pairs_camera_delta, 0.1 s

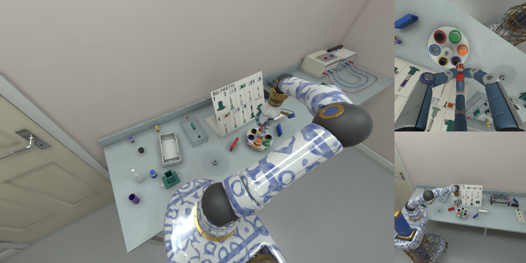R 347 -34 795, 0 63 78, -88 37 -30, 12, tips 0 -14 146, 12 7 146, -12 7 146. Base. Camera 1597, 0 -62 -78

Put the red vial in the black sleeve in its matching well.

position x=+54 y=-7 z=+13 rotation rx=+0.0 ry=+1.6 rz=+1.3 grip=-12 thumb thumb_x=+0 thumb_y=+12 thumb_z=-7 index index_x=-15 index_y=-8 index_z=-9 middle middle_x=+14 middle_y=-10 middle_z=-9 | base forward=+0 left=+0 turn_left=+0.0
